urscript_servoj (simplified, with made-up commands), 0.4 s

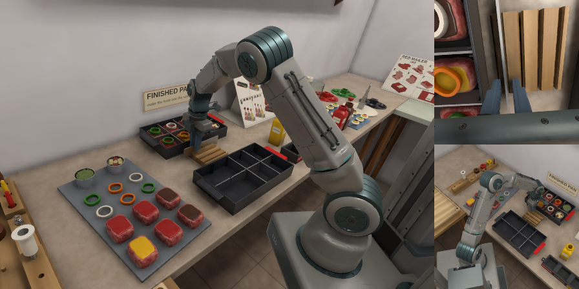R joints 35 41 -31 94 25 52 68, 367 -457 45, 0 0 -100, -60 80 0, 16. Torso joints 503. Base. Camera 473 369 578, -19 -83 -53, -98 15 12
servoj([0.6087, 0.7228, -0.5360, 1.6353, 0.4446, 0.9033, 1.1898])
rq_move(218)
set_torso([0.503])
set_base([0.000, 0.000, 0.0000])

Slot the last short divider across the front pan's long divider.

rq_move(255)
set_base([0.000, 0.000, -0.0002])
